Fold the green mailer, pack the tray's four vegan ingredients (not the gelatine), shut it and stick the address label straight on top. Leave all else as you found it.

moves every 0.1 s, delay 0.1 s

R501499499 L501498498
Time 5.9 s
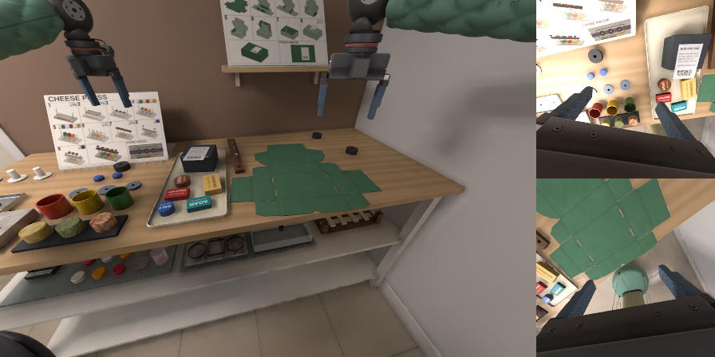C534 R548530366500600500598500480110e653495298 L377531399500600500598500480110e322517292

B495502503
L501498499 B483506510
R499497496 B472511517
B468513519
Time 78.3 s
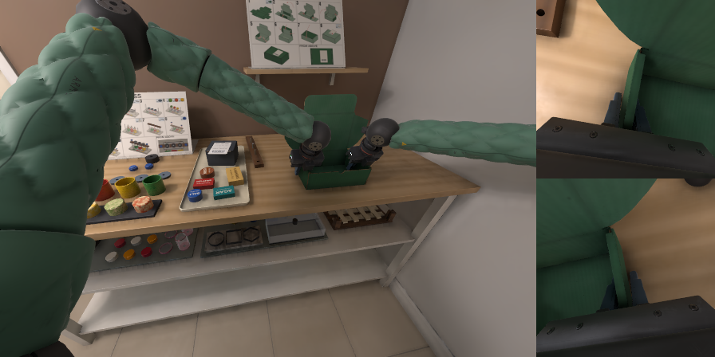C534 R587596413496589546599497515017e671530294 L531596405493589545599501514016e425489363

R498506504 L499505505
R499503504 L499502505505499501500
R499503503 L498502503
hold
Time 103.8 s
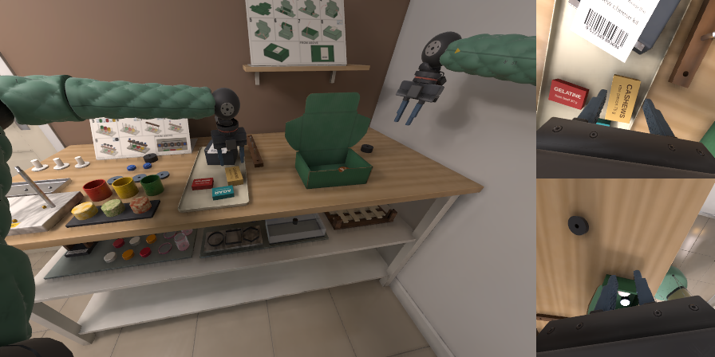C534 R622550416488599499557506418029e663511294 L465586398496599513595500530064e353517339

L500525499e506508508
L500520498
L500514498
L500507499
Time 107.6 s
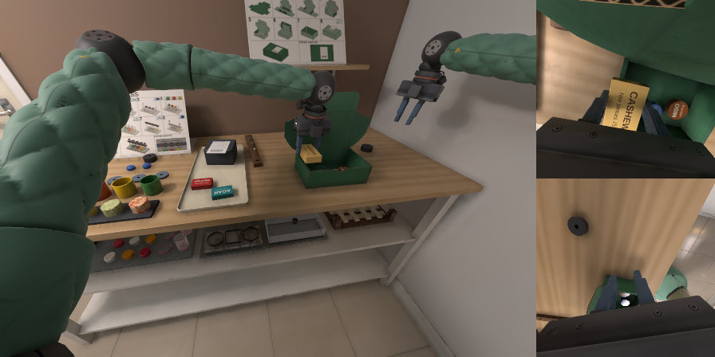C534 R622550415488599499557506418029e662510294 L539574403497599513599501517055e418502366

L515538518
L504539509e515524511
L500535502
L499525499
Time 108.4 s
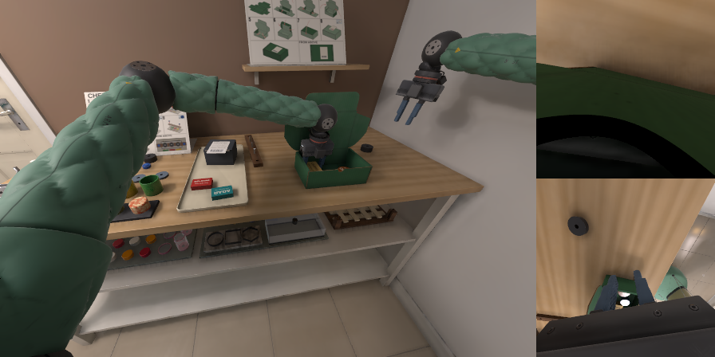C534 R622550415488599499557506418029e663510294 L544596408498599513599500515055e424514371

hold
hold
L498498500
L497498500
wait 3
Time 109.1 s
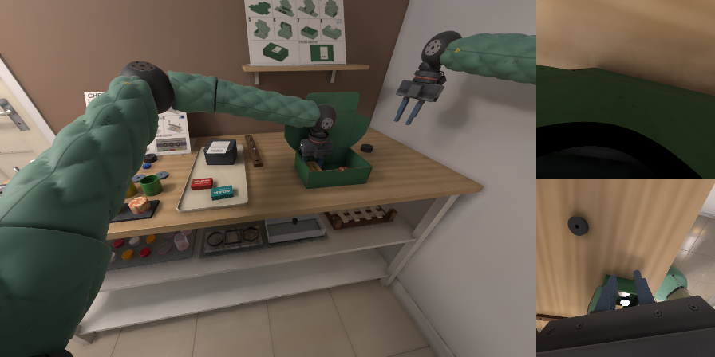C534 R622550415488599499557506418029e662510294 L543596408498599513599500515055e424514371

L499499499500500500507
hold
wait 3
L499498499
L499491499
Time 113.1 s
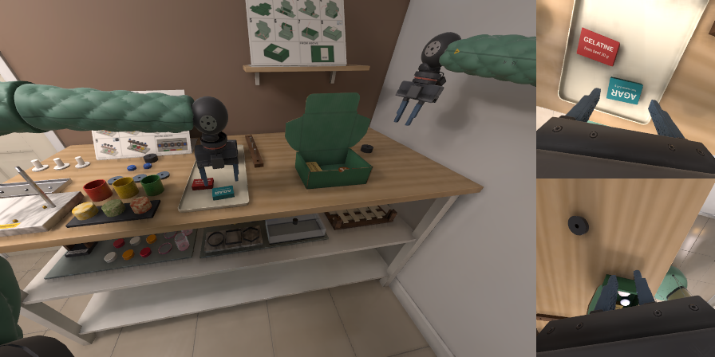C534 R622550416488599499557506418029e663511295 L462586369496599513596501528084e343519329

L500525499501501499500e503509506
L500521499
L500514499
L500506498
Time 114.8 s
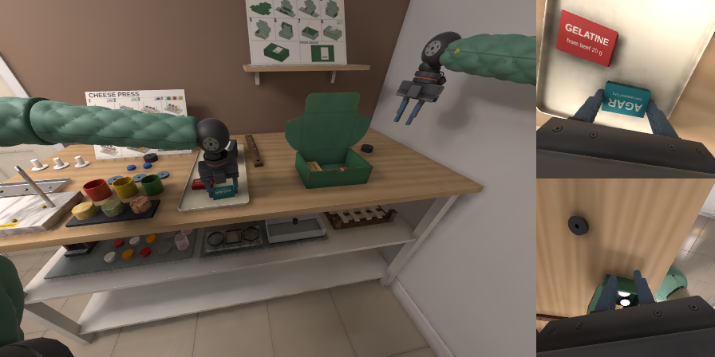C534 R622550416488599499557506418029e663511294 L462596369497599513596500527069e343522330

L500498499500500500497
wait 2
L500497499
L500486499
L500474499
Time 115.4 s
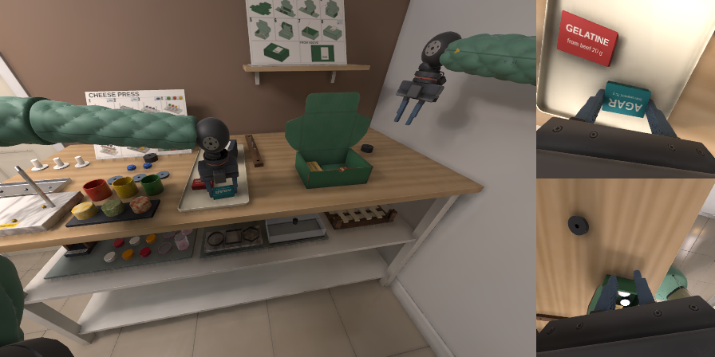C534 R622550416488599499557506418029e663511294 L462593369497599513596500527069e342522330

L500466499e503487498
L500465499
L501476499
hold
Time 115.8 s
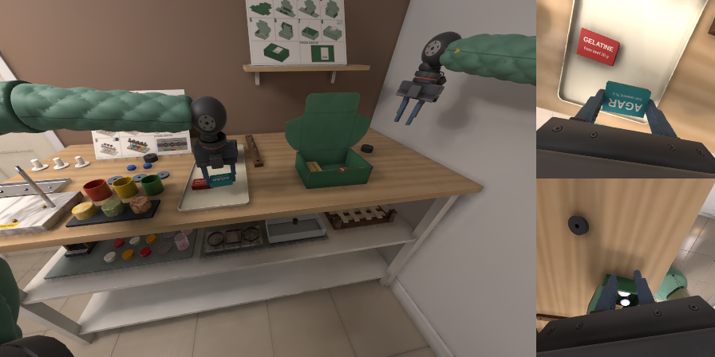C534 R622550416488599499557506418029e663511295 L462581369497599513596500527069e342517328

hold
hold
L509490503
L521482507
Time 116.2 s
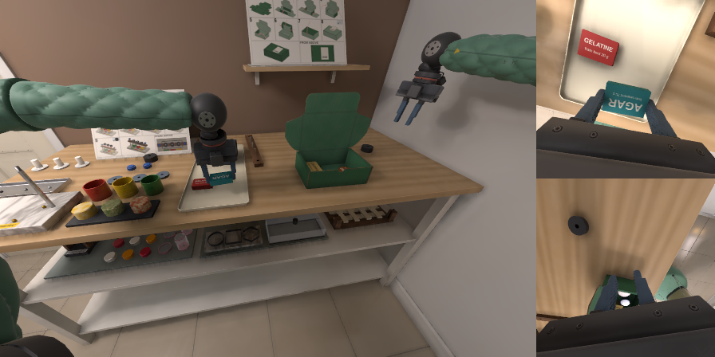C534 R622550416488599499557506418029e663511294 L463580370497599513596500527069e344516329

L537483513500501501500
L549488519500502501500e549478537
L556492521500503500500e555479538
L557493521e558485537
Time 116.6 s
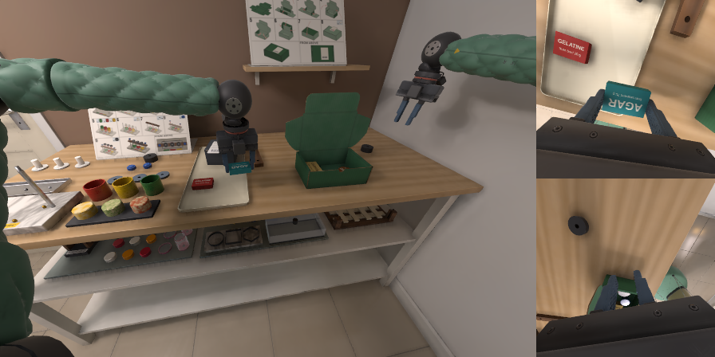C534 R622550416488599499557506418029e663511294 L482575378496599513597501524069e362507342

L557493522501502499500e559489535
L558493522501502499500e560491532
L556494522501502500500e559495529
L558495523500502500500e562498528
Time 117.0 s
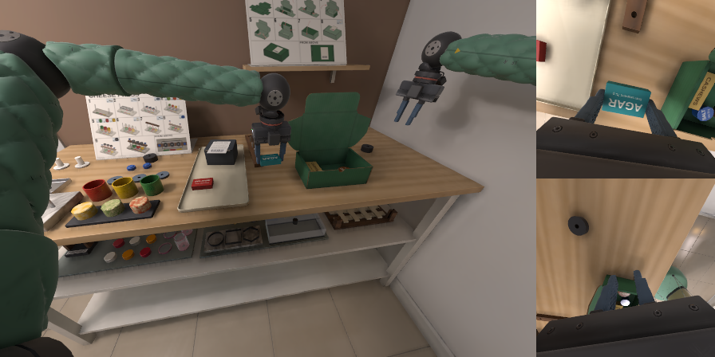C534 R622550415488599499557506418029e663511294 L508572388496599513598501521069e387501355

L557497523500502499500e560501525
L556499523501502499500e559504522
L556501523501502499500e561507520
L556504523501502499500e561511518
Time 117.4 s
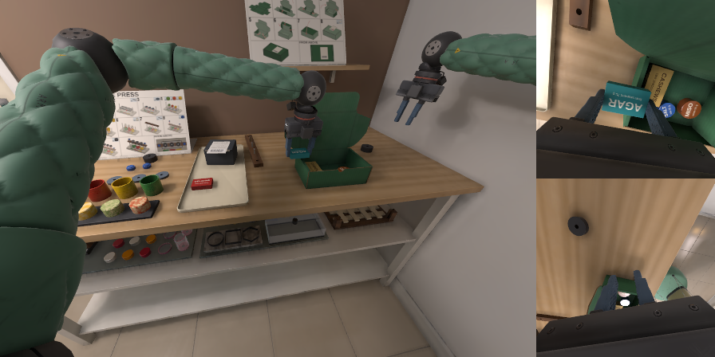C534 R622550415488599499557506418029e663511294 L532572398497599513598501519069e411500363

L556508523501502500500e563515517
L554512523501502500500e563518515
L549520522501502499500e557522513
L541528519501502499500e550527512
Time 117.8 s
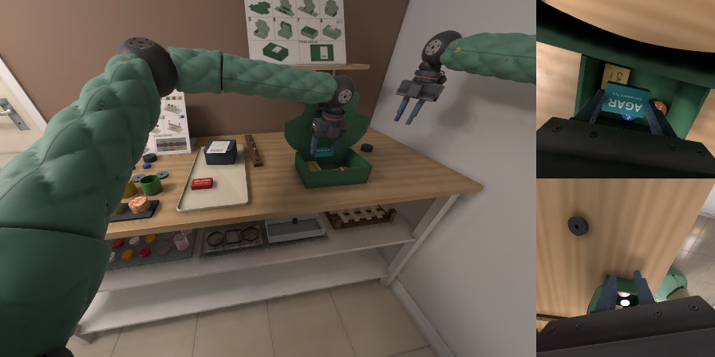C534 R622550415488599499557506418029e662510294 L556578408497599513599501516069e436505369

L523534511e533527510
L508535504e516525508
L499528501e509522507
L498520500e507517505
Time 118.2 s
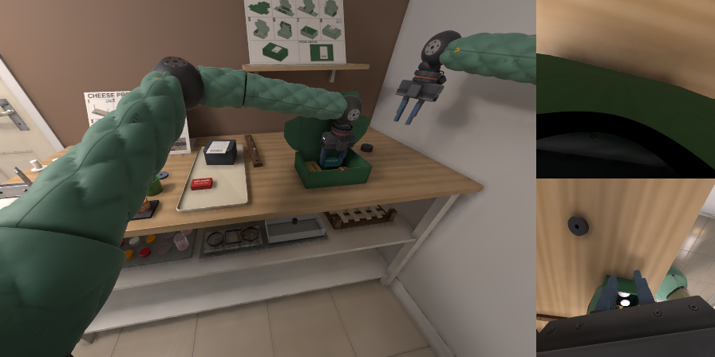C534 R621550415488599499557506418029e662510294 L563593411498599514599500515069e443513371

L498510499
L499502499
hold
hold
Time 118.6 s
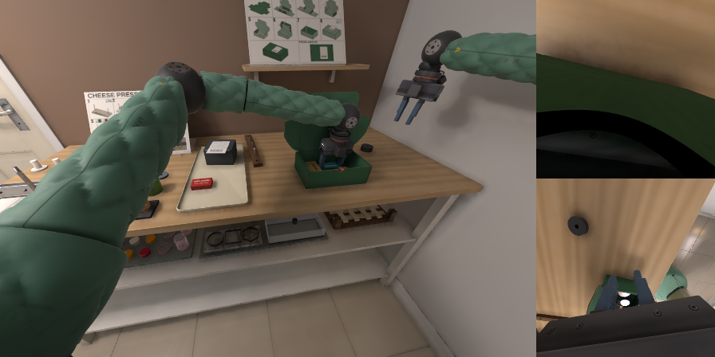C534 R622550415488599499557506418029e662510294 L563596411498599514599500515069e444514372

hold
hold
L498498500
L497498500
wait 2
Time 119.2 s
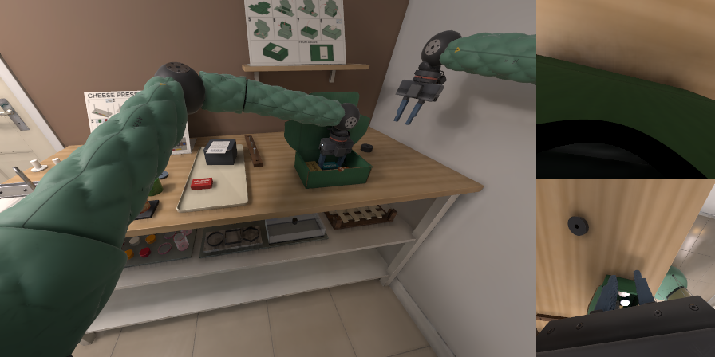C534 R622550415488599499557506418029e662510294 L562596411498599514599500515069e443514372

hold
L499498499500500500508
hold
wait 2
L499491499
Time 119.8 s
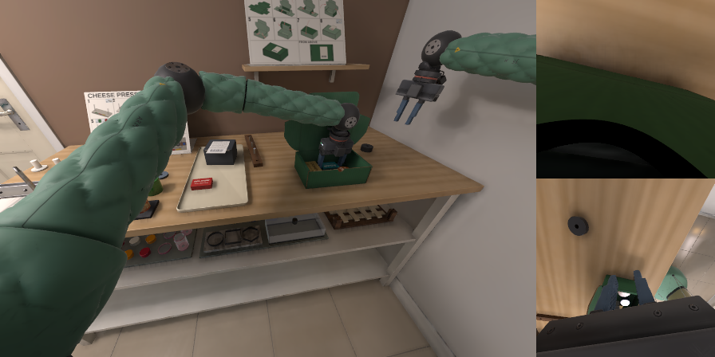C534 R622550415488599499557506418029e662510294 L562596411498599514599500515077e443514372

L499478499
L492465497500503500500
L480458492500509500500e481488496
L466458487500515499500e465486494
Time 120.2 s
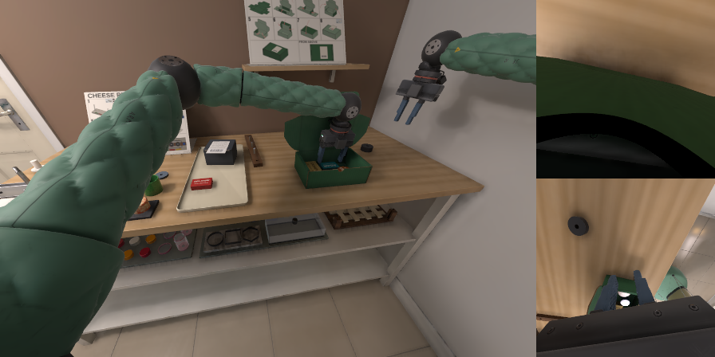C534 R621550415488599499557506418029e662510293 L559583410498599514600500509077e437509370

L456465483501519499500e453491494
L451472483501522499497e448498494
L449472485500525500500e447501492
L449472489500527500500e447505490
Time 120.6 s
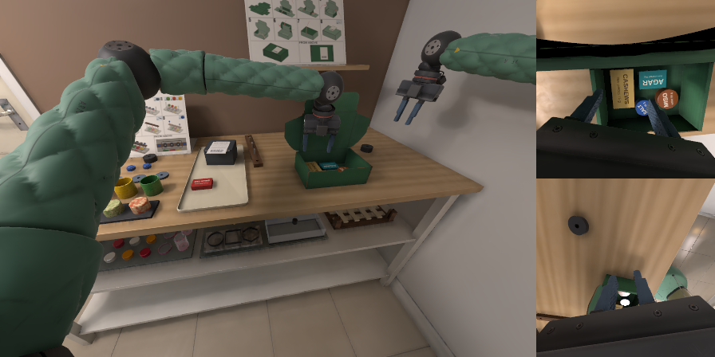C534 R622550415488599499557506418029e663511294 L539570403505599515597499477074e414504365

L450471492501528500497e448508489
R493495502499504500500 L455472497501529500500e455510490
R483489507498510501500 L463473503501530500497e466511492
R471487514497517502500 L472476508500530499500e478512496
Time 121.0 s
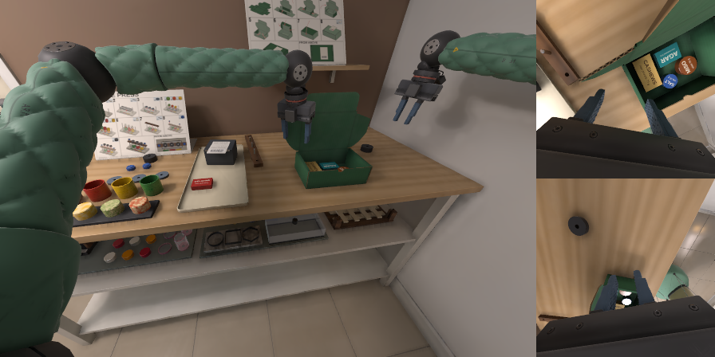C534 R619548417487599499551505414029e660509296 L521558402512598514578499437068e392506360

R460487519495524504500 L481478512500529499497
R458490520495525504500 L487479515501530500500
R467493516496521503500 L491480516502530500497
R478494509498514502500 L494480516502529499500e506509506
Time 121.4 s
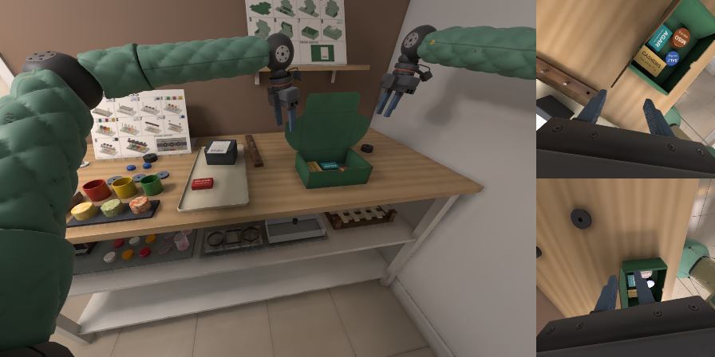C534 R603545425481598497520500402029e651506305 L515549408518598508543500410062e388510359

R490496503 L496482515501528499497e508507506
L497486511501521500500e509508507
L499493505501509500497e507508506
Le505505504
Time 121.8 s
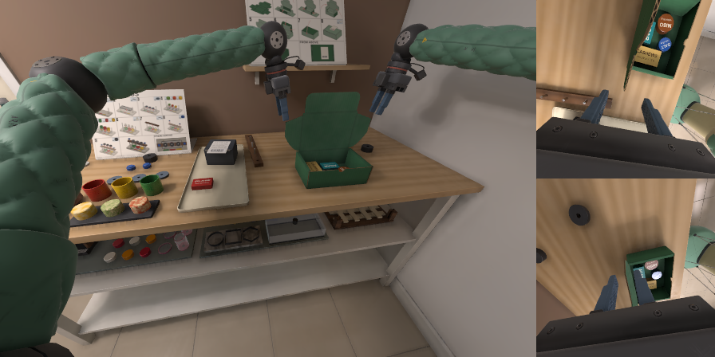C534 R601544426480598497514500401029e650506307 L513544414520598503515500401056e388512360

L499499499500500500497
hold
L499499499500500500497
hold
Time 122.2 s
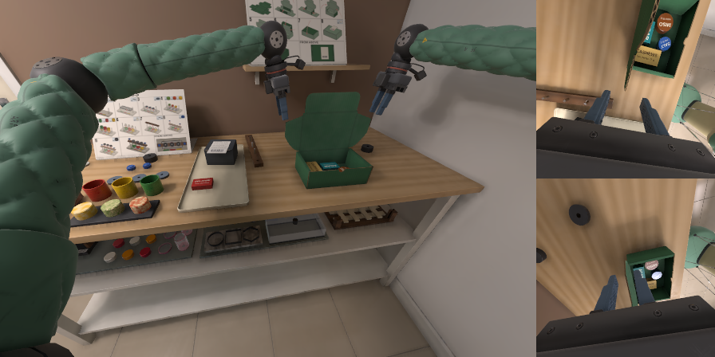C534 R601544426480598497515500401029e650506307 L513544414520598503515500401050e388512360

L500499499500500500497
hold
L499498499500500500497
hold
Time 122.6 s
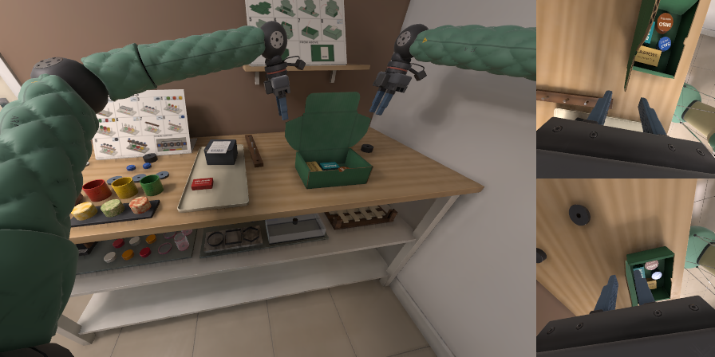C534 R601544426480598497515500401029e650506307 L513544414520598503515500401044e389512360

L499498499500500500497
hold
L500499499500500500497
hold
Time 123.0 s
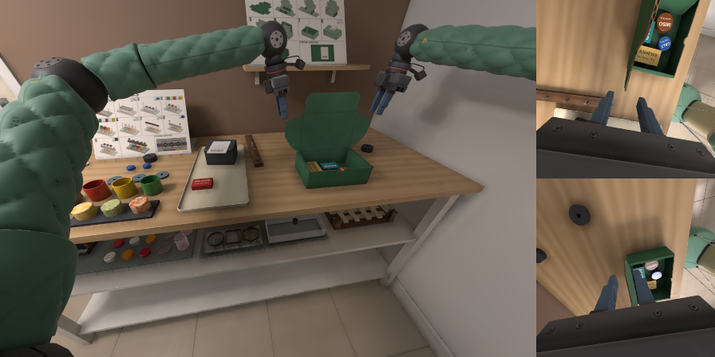C534 R601544426480598497515500401029e650506307 L513544414520598503514500401038e389512360

L499499499500500499497
R499498499500501500500
R496500498 L502501499501500500495
R492505497 L507506499
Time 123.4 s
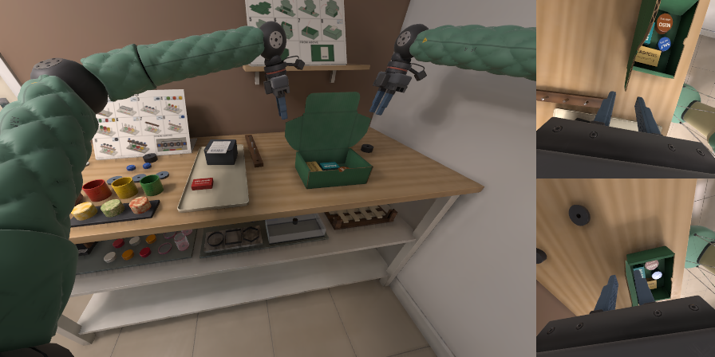C534 R600544426480598498514500401029e650506307 L514544414521598504515501401030e389512360

R489511497 L512511500
R486514497500500501500e494507510 L514514501499500500500
R485513497 L514513501
R488510497 L511510500
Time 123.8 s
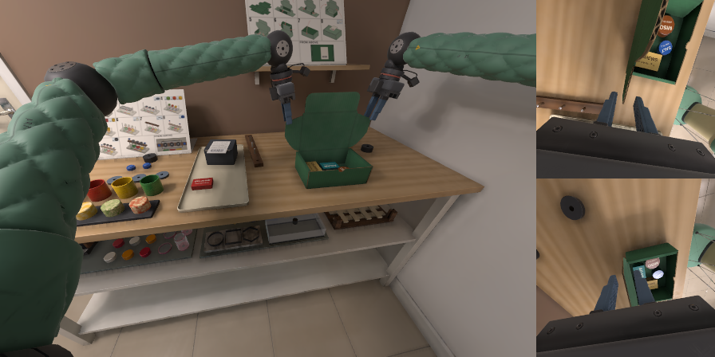C534 R595550425479598497514500401029e650507307 L519550414520598503514500401030e393515363

R492507497500500500494 L507507499501500500494e512504506
R496502498
L500499499
R499499499500500500494
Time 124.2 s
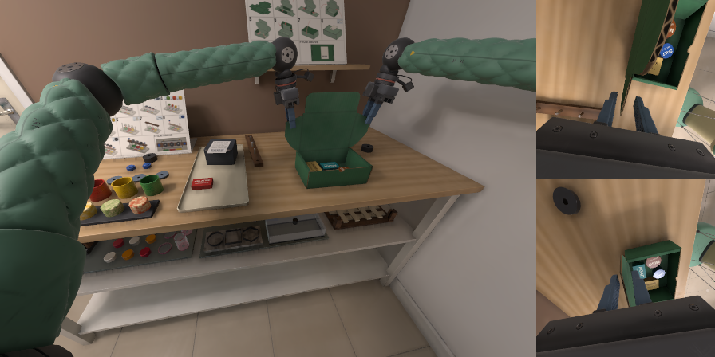C534 R593552425479598497514500401023e650508307 L521552414520598504514501401024e394515363

L499499499500500500494
R499499499500500500494
L499498499500500500494
R500498499500500500497
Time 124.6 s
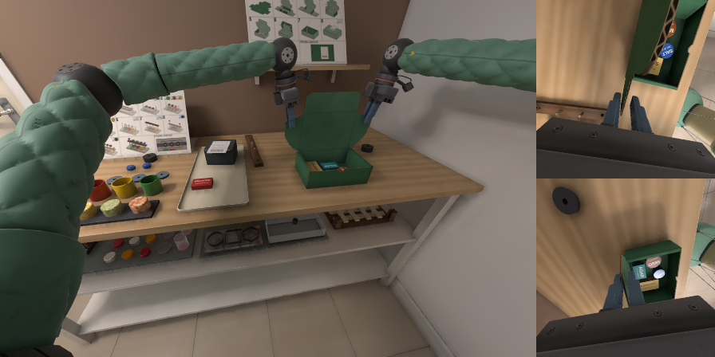C534 R593553425479598497514500401011e650508307 L521553414520598503514500401012e394515363

L499498499500500500496
R499498499500500500497
L500499499500500500497
hold
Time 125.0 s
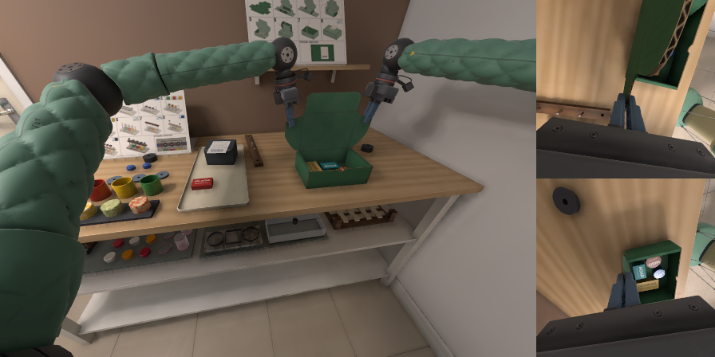C534 R593552425479598497514500401002e650508307 L521552415520598503514500401002e394515363

R499498497500505499500 L500499497500495500500
R499498493500515499500 L501499494500485500500
R499498490500524500504 L502499491500476500500e504493499
R498498489500528500500 L504499489500471500504e506489498
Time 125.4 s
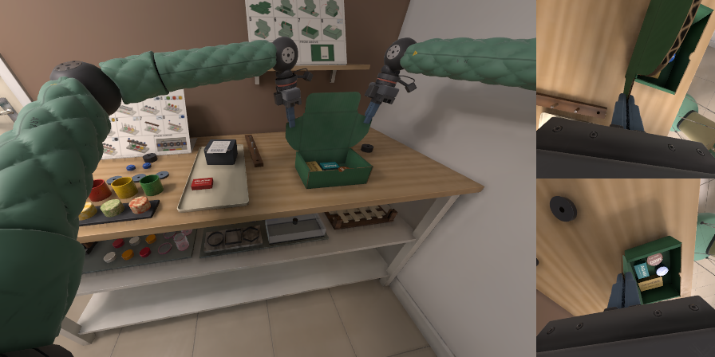C534 R593552423479598501494500400002e653506304 L522552413519598507534500406002e394512362

R497498489500531500500 L505499489500469500500e508489499
R495498489500531500500 L506499490500469500500e512488500
R494498489500532500500 L507499491500468500500e515487501
R493499488501533500500 L509499491501467500500e518487501
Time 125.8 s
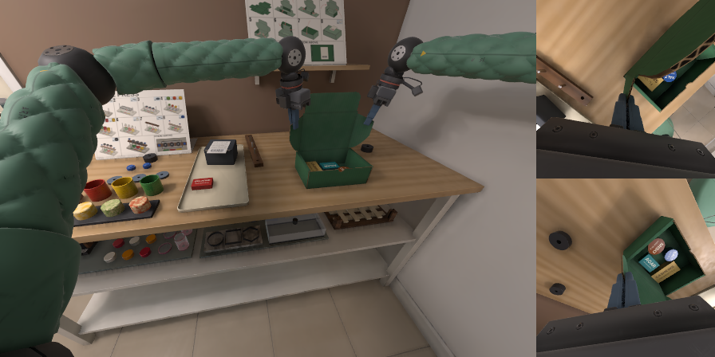C534 R592553419482598511449500414002e656502297 L524553409514598516573501431002e396505361

R492499488501533500500 L509499491502467500500e520486501
R490499489502533501500 L510500491502466500500e523485501
R489500489503534501500 L511500492503466499500e526484501
R489500489504534502500 L512501492505467499500
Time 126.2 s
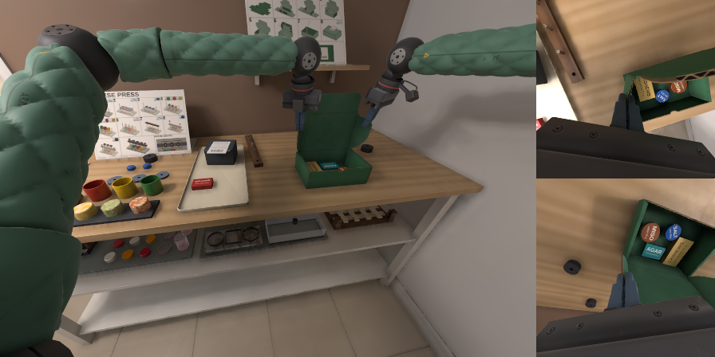C534 R588553414489597522414502449002e657495291 L529553406504597524597502475002e404497360

R489501489505534503500e493484495 L512501492507466498500
R488502489507534504500e493483494 L513502492509465498500
R490504487511529505500e499488490 L511505490513471498500
R496507485515516505500e511499483 L507508486517485499500
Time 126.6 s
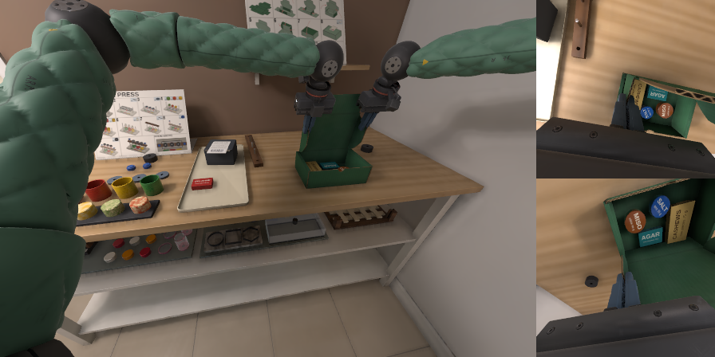C534 R584555410497593538400499495002e656487284 L534555402493593536597499523002e415489358

R500511483519505504500e524515477 L503511483521495502500
R503514482522498502500e534534477 L501514482523501504500
R504517482524496501500e535540477 L500517482525504505500
R504517485523495500500 L499517484524505506500
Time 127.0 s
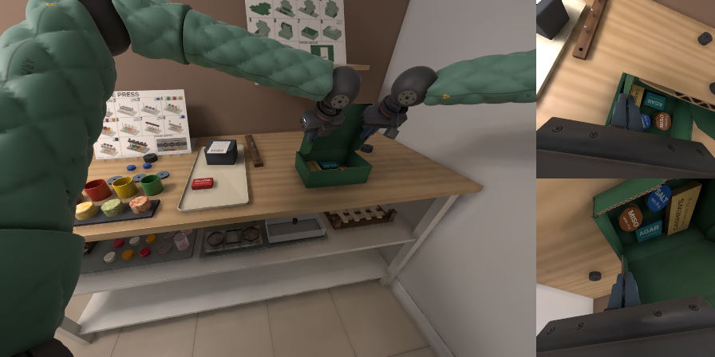C534 R585561403493575566400496495002e670497272 L535561396489575565597495523002e421481355

R502516488521495499500 L497516486521505507500
R501515490518495498500 L496515489518505507500
R501512492515495498500 L497513492515504506500e527496500
R501509494512496498500 L498510494512503505500
